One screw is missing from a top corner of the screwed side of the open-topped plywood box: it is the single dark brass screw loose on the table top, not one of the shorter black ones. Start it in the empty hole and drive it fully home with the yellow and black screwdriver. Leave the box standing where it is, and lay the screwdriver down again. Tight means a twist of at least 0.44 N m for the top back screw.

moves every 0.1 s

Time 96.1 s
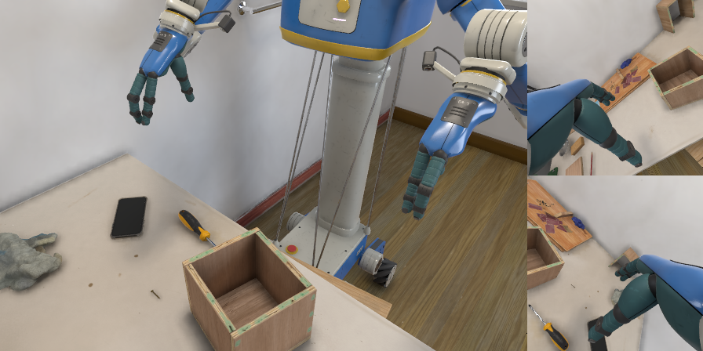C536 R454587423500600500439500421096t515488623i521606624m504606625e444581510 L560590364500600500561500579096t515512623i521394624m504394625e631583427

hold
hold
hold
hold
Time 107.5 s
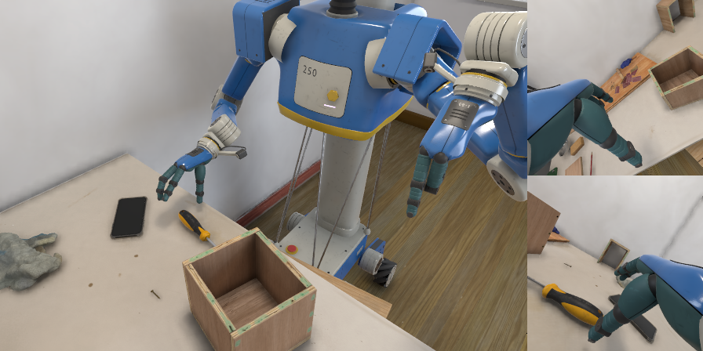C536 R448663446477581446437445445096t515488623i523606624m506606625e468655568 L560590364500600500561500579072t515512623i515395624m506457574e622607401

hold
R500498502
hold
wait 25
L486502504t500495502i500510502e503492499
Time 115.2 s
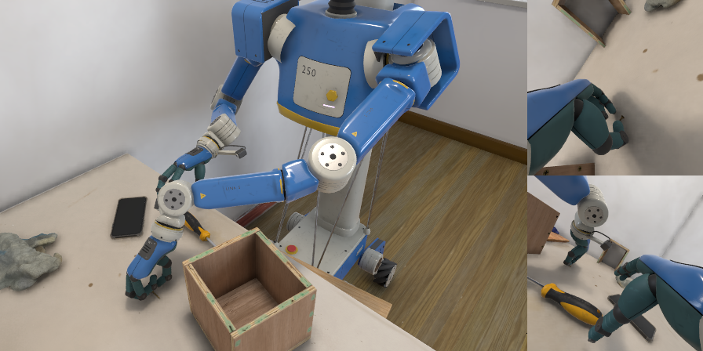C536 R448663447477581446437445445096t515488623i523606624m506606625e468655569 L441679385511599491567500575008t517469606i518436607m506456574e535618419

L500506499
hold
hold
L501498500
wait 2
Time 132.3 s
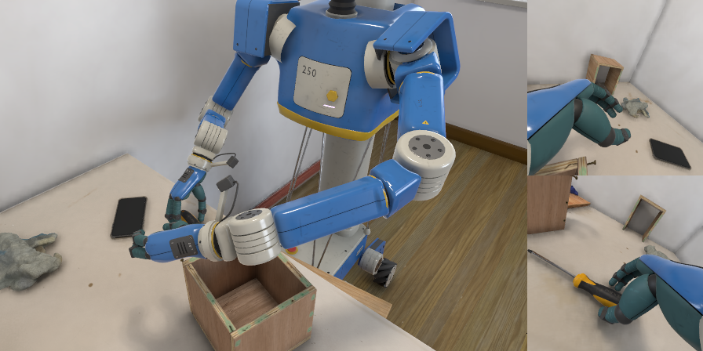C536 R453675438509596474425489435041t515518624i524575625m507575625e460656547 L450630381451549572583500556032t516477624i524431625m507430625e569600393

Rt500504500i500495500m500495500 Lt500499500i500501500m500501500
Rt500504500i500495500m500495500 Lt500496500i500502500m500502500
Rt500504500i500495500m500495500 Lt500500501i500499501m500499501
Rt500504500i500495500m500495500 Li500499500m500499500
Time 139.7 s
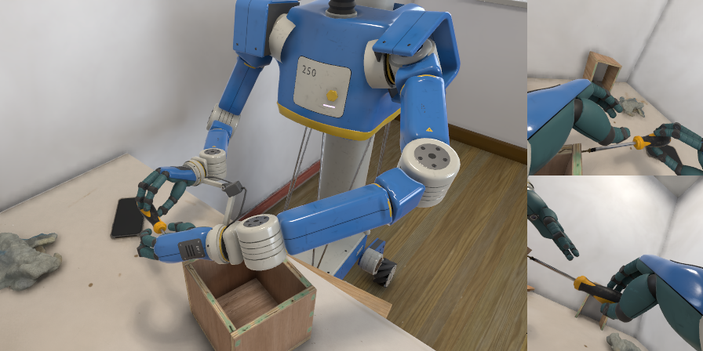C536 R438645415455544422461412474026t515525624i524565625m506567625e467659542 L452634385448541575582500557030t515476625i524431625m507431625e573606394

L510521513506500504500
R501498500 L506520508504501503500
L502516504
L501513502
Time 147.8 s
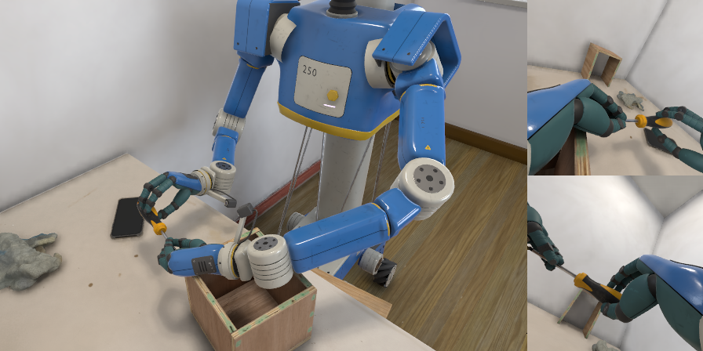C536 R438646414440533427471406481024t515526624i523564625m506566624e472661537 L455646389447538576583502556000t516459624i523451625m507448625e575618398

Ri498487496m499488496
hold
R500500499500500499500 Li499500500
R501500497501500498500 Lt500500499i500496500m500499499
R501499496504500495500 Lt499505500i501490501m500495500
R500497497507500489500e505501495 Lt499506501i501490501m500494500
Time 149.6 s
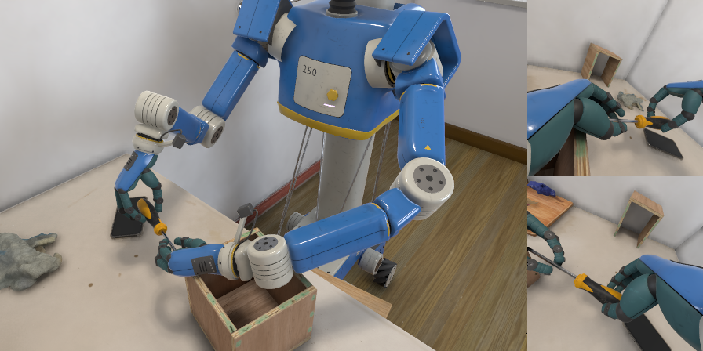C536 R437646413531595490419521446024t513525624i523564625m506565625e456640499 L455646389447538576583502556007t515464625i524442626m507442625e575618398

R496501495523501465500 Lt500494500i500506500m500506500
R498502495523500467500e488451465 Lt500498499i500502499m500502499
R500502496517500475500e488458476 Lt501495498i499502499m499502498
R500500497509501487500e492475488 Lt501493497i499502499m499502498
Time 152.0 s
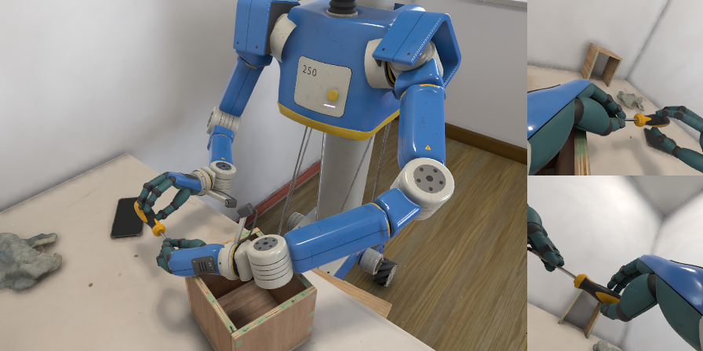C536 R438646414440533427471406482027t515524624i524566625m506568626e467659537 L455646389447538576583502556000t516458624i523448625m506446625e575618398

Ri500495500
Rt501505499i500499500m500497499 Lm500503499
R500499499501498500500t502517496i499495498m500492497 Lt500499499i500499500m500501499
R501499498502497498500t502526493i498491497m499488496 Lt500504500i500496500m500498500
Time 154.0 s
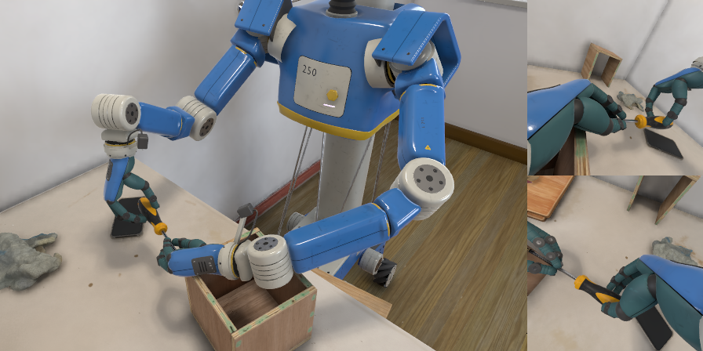C536 R436644412558581509431555454023t514526624i523563625m507565625e452627489 L455646389447538576583502556000t516460625i524447626m506447626e575618398

R499502497513501481500 Lt500494497i499503498m500501498
R501500498504500494500t503520494i499491497m499490496 Li499502498m500501498
R502499499493500511500t501507499i500497499m500497499 Lt500491498i500502499m500504499
R504499500484500524500t500499500i500501500m500501500 Lt500491498i501499500
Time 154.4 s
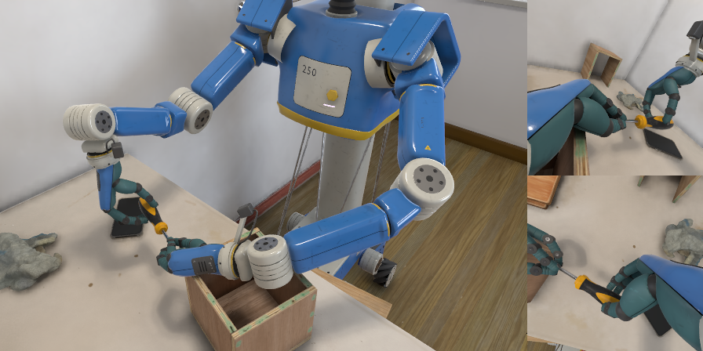C536 R436644412567573515437566458023t514526624i523563625m506566625e452622486 L455646389447537576583502556000t516460624i523453625m506447625e575618398

R506500502478499531500t500497500i500503500m500503500 Lm500505499
R506500503476499534500t501495500i500505500m500505500 Li500499500
R505502504475500535500t501489500i500513500m500512500
R505502505475500535500t501492500i500511500m500508500e507537549
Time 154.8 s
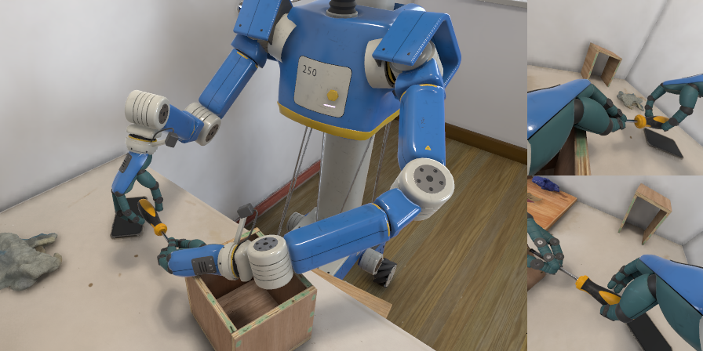C536 R437645412526596487419514443036t514520625i523570625m506572625e455641502 L455646389448538576583502556000t514459625i523454624m507447626e575618398

R505502505475500535500t501496500
R505502505475500535500
R505502505476501534500 Lt502492497i501499500
R504503505477501532500t500501500
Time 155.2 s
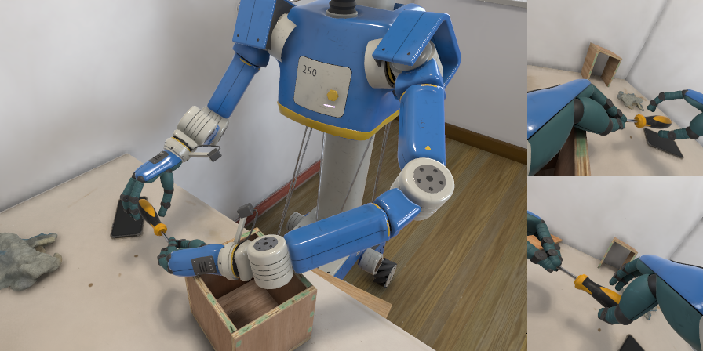C536 R437645413480586454426455449046t515516625i523577625m506577625e460653522 L455646389448538576583502556000t514459625i522454624m507447626e575618398

R503504504480500529500e517517536
R502504503482500526500t500507500i501495500m500495500e517512528 Lt503491498
R502505502484500523500t500506500e518511521
R502505501486500521500t500505500i500495500m500495500e518509514
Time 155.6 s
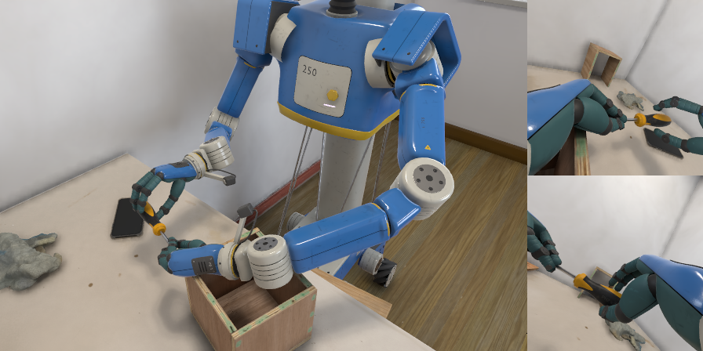C536 R438645414452558434450420466037t515521625i524573625m506573625e467659535 L455646389448538576583502556000t513458625i523454624m507448626e575618398

R501505501487501520500t500505500i500495500m500495500e512506508 Lm499504498
R501505500488500518500t500505500i500495500m500495500
R501503500492500512500t500505500i500495500m500495500
Rt500500499i500495500m500500499
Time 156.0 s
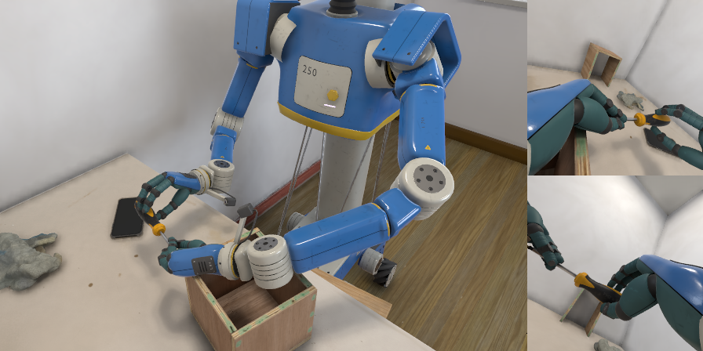C536 R438646414441534427471406480028t515525625i524568626m506569626e470660537 L455646389448538576583502556000t513458625i523454624m506449625e575618398

R500499499499500501500t500505499i499498500m500497499
Rt501516496i499494498m500492497 Lm500503499
Rt502525492i498490496m500488496
R500499499501499499500t503527491i499488496m499487495 Lt503494498i500498501m500502499
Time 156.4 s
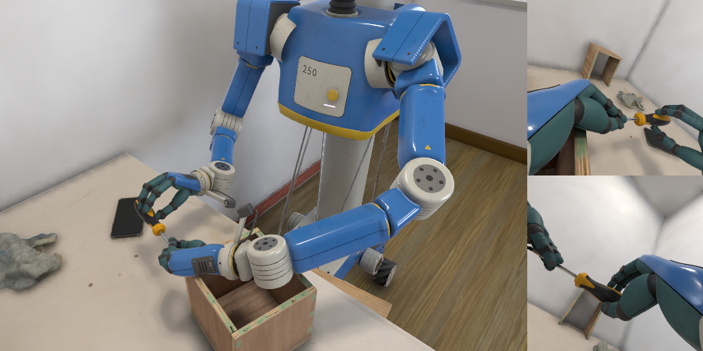C536 R438646414440533427472406481026t515527624i524567625m507568625e470660537 L455646389448538576583502556000t512457624i523455624m506450625e575618398

R501499498501498498500 Lt503500499i501493502m501498499
R501498497503499495500 Lt503506500i501489502m501493500
R501497497507500490500 Lt503508500i502488501m500492500
R501495498511500485500 Li502487501m500493500
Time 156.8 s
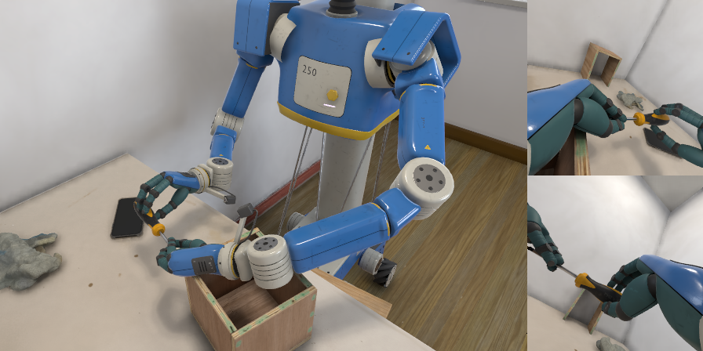C536 R438646413444541428465409476025t514527624i524567625m506568625e471661536 L455646389448538576583502556000t513462624i522453625m506443625e575618398

R500494498513500482500e495497491 Li502485501m500496500
R499494497514500480500e486493485 Li501488500m500498500
R498495496516500478500e482490479 Li500497500m500501500
R498495496518500474500e481487471 Li500502500
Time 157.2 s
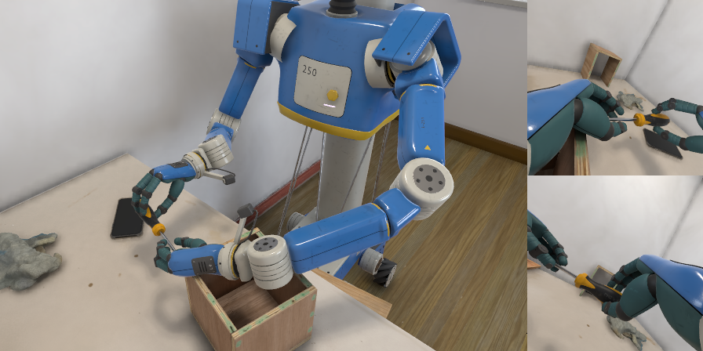C536 R437645413458567439443428460025t514527624i524566625m506568625e467659531 L455646389447538576583502556012t515465624i524438625m506440625e575618398

R498494495521500470500e480482462
R497495495524500467500
R497496495525500466500
R496497494525500464500
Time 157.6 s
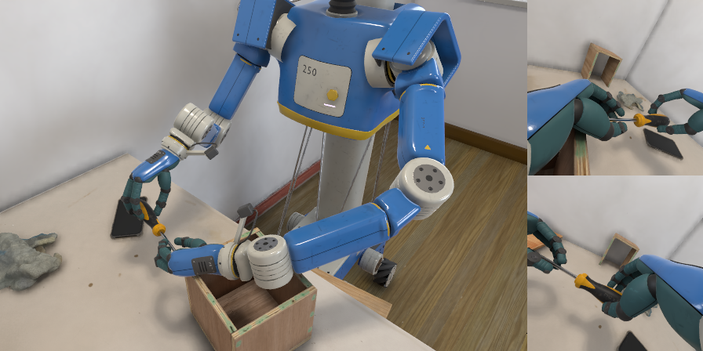C536 R437645413494593465420474445025t514527624i524566625m506568625e460651514 L455646389447538576583502556010t515465624i524441625m506441625e575618398

R496498494525500463500
R496499495525501463500 Lt500496500i500504500m500504500
R498501495525501464500e482455458
R497502495524500465500t505525491e481452464 Lt500496500i499505500m500505500
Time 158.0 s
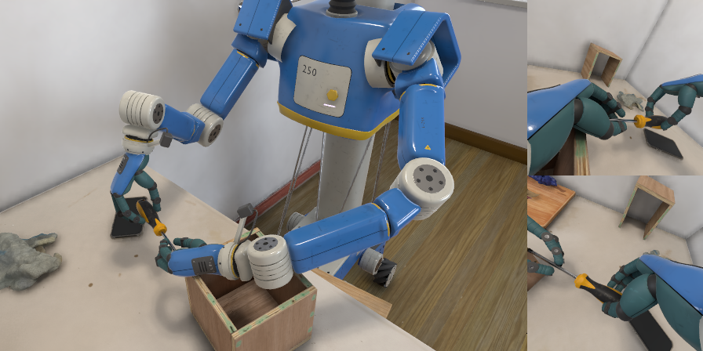C536 R437645412542591498422535448025t513527624i524566625m506568625e455636495 L455646388447538576583502556004t515463624i524443625m506444625e575618398

R496501495523501466500e486449465 Lt500496500i499505500m500502500
R499501496517501473500 Lt500496500i500505500m500499500
R502500498509500487500 Lt500496500
R503499499498499503500t503513497i499494499m500493498 Lt500498499i500501499m500502499
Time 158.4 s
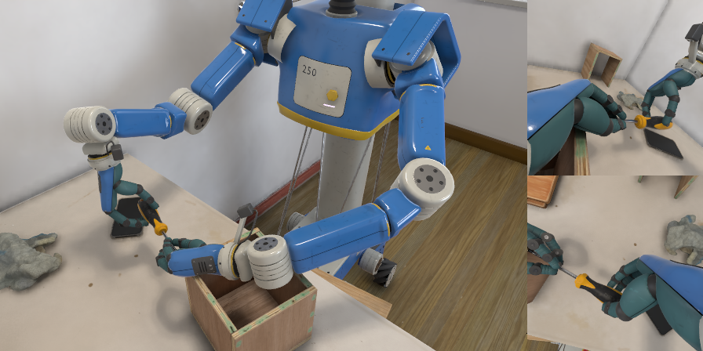C536 R437645412571568517441571461025t514528624i524567625m506568625e451621485 L455646388447538576583502556000t515460625i524449626m506444625e575618398

R503497499487499518500t500499500i500499500m500499500 Lt500494498i499501499m500505499
R504498500480499528500t500498500i500502500m500502500
R505498501476499533500t500496500i500504500m500504500 Lt500494498i499502500m500504499
R506499502475499535500t501491500i500510500m500509500 Li499502499
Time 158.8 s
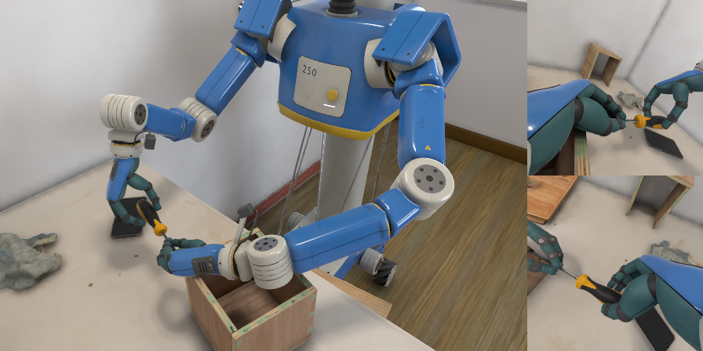C536 R437645412544590498423536447030t514524624i524569625m506571625e453634496 L455646388447538576583502556000t515459624i523449625m507446626e575618398

R506500504475499535500t501490500i500508500m500509500 Lm499505498
R506500505475500535500t501494500m500504500
R505501505476500535500t501499500
R505502505476500535500
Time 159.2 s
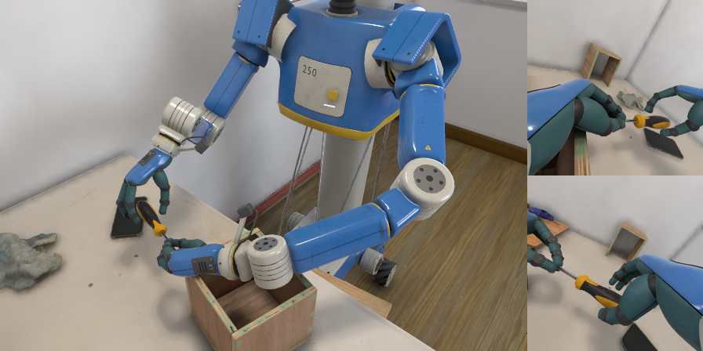C536 R437645412496593465420476445046t515516624i524577625m506578625e457649515 L455646389448538576583502556000t515458624i523450624m506446626e575618398

R504503505476500534500
R504504504478501531500e519520540
R503504503481501527500
R502504502483500524500t500505500i500495500m501495500
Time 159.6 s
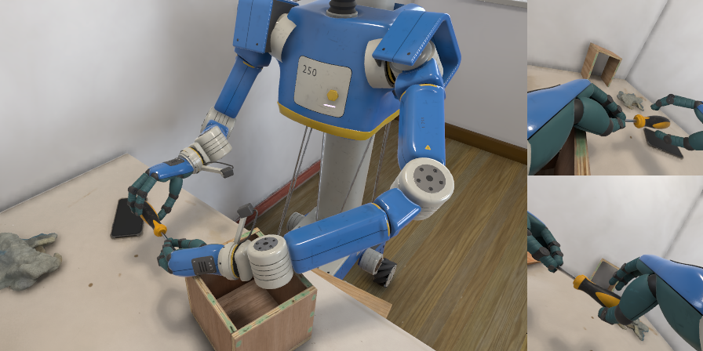C536 R438645413459568439441429460045t515517624i524577625m506577625e465658531 L455646389448538576583502556000t515458624i523450624m506446626e575618398

R501505502485500522500
R502505501486500520500t500505500i500495500m500495500e515507511
R501504501487500519500t500504500i500495500m500495500e507503506
R501503500490500515500t500504500i500495500m500495500
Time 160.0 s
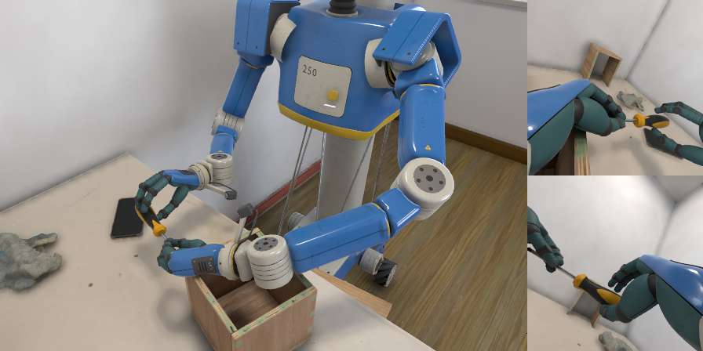C536 R438646413444540428465409477034t515522624i524571625m506571625e471661537 L455646388447538576583502556000t515458624i523450624m506446626e575618398

Rt500499500i500495500m500495500 Li500501500
Ri500495500m500495500
Ri500495500m500495500
Ri500495500m500495500
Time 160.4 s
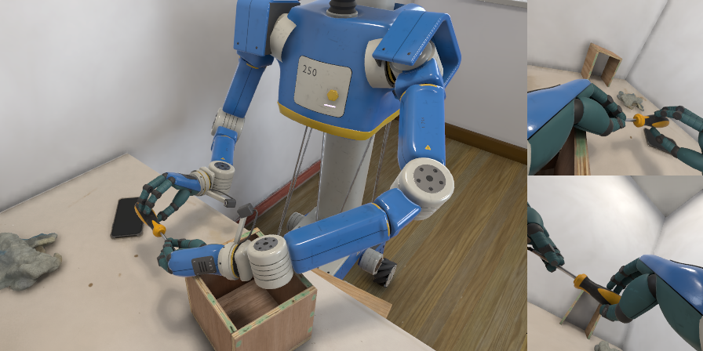C536 R438646413441533426471406481028t515521624i524564625m507565626e471661537 L455646389447538576583502556000t515458624i523451624m506447626e575618398

Ri500495500m500500499 Lm500503498
R500499498500499499500i500495500m500501500 Lt500498499i501498500m500501498
R501499497501499498500t500506499i499498499m500497499 Lt500504500i501493501m501497499
R500498497505500493500t501516497i498494498m499492498 Lt500507501i501491502m501495500
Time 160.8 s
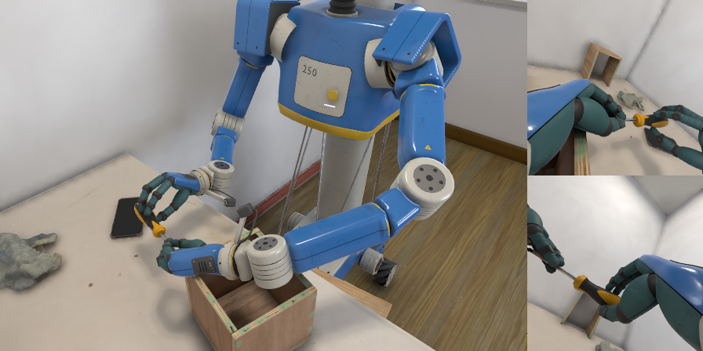C536 R438646413442534426470407480026t515521624i524560626m507564625e471661537 L455646389448539576583502556000t515459624i523449624m506445625e575618398

R500496498509500487500t502521495i498492497m499490496 Lt500508501i500492501m501496500
R499494498511500483500e499499493 Lt500505500m500497500
R498494498513500482500t503521495i499490497m500490496e490495489 Lt500502500
R497495497515500480500t503523494i499489496m500488496e483492484 Lm499500500
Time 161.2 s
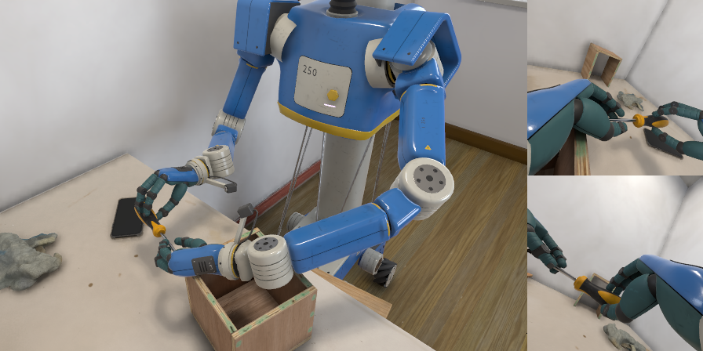C536 R438645413452556433451419467023t514523624i524560625m506562625e471660534 L455646389447538576583502556010t515466624i523441625m507440625e575618398

R498495497517500477500t504526492i498488496m499487495e481489478 Lm500501500
R497495496520500473500t504527492e479485468
R496495496522500469500e480480459
R495496495524500466500e482476451
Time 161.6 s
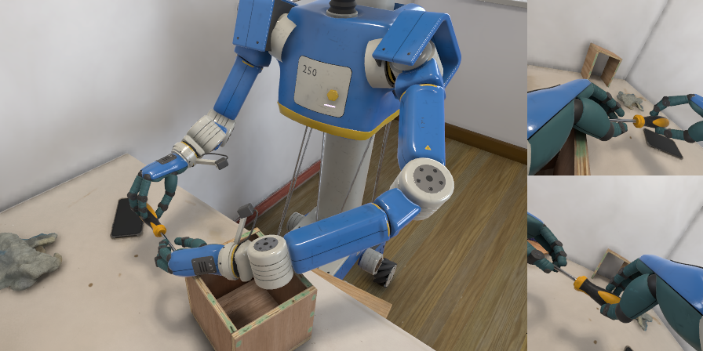C536 R437645412478585452427453450022t514523624i523559625m506562625e463655522 L455646389447538576583502556010t515466624i523441625m506441625e575618398

R495497495525500464500e484471447
R495498495526501464500
R495499495526501464500 Lt500495500i500504500m500505500
R496501495525501464500e486458454
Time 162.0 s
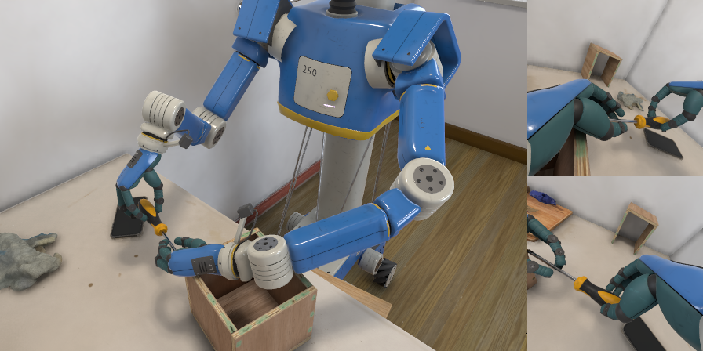C536 R437645412525596486418513444022t514523624i523559625m506562625e457642500 L455646388447538576583502556008t515465624i524442625m507442625e575618398

R496503496524501465500e482454463 Lt500495500i500505500m500505500
R496503496523501466500e485452466 Lt500495500i500505500m500505500
R496503497521501470500 Lt499500500i500505500
R499502498513501481500 Lt500496498i500501499m500501499
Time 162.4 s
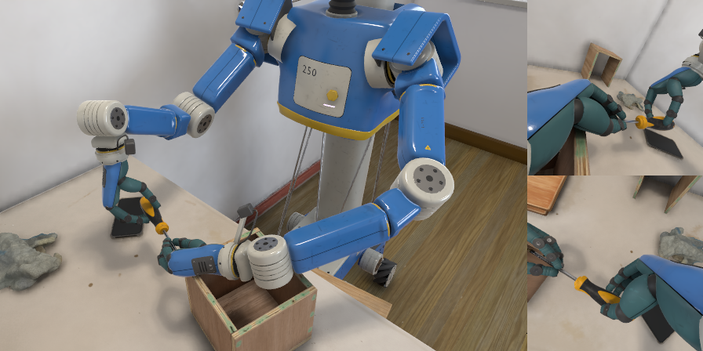C536 R437645411566573514437565458022t514523624i523559625m506562625e452623486 L455646388447538576583502556000t515462625i524447626m507448626e575618398

R500501499504501495500t503520495i499491497m500491496 Lt500493497i499501499m500501498
R501500499492500512500t501507499i500497499m500497499
R501500500483498524500t500499500i500501500m500501500 Lt500492498i499502499m500502499
R503500501477498532500t500497500i500503500m500503500
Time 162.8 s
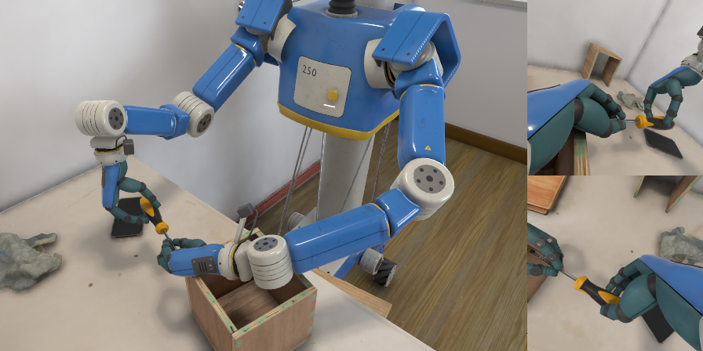C536 R436645411559580510432556453024t514522625i524560626m506563626e452627489 L455646389447538576583502556000t515460624i523447625m507448625e575618398

R504500502474498535500t500495500i499505500m500505500 Li500502499
R505501503474499536500t501489499i501518499m500515499
R505501505474500536500t501492500i500515500m500512500
R505502505474500536500t501499500i500509500
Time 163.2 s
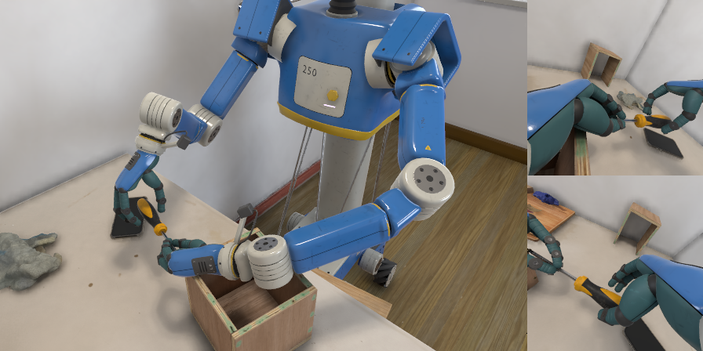C536 R436645411514596477419498442047t515513624i524575625m506575625e455644507 L455646388448538576583502556000t515459624i523448625m507447625e575618398

R506502505474500535500t500503500m501502500
R506503506475500534500
R505503506476500533500t500502500e520523546
R504503504479500529500e521518537
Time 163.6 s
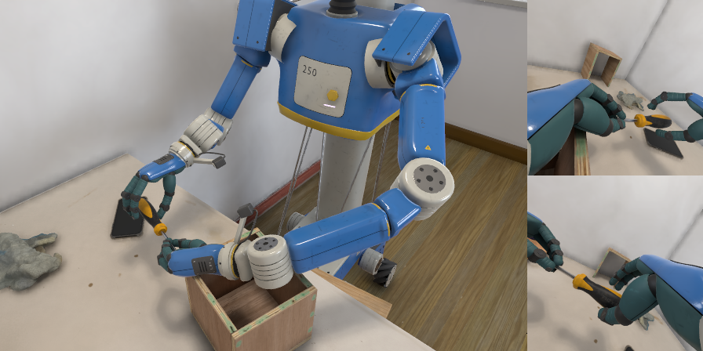C536 R436645412470579446433443453046t515516624i524577626m507577625e462656527 L455646389448538576583502556000t515459624i524448625m507447625e575618398

R504504503481500526500t500505500i500495500m500495500e524515528
R504504502483500523500t500505500e524513520
R504505502485499521500t500505500i500495500m500495500
R503505501487499519500t500504500i500495500m500495500
